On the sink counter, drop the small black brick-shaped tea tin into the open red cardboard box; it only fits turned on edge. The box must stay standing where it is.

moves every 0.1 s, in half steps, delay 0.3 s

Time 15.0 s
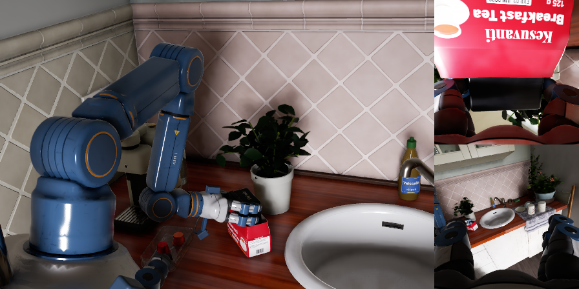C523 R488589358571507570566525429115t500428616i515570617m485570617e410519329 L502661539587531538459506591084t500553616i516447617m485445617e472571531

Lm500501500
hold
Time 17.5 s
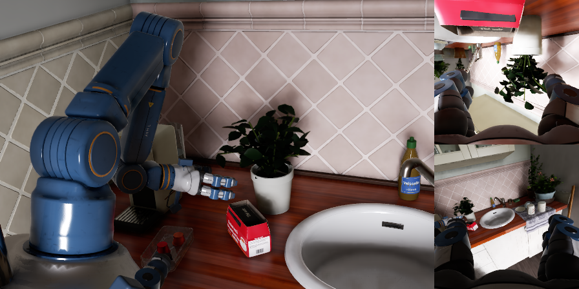C523 R488589358571507570566525429115t500428616i515570617m485570617e410519329 L487643542587531538459506591111t500567616i516434617m485435617e464554530

done
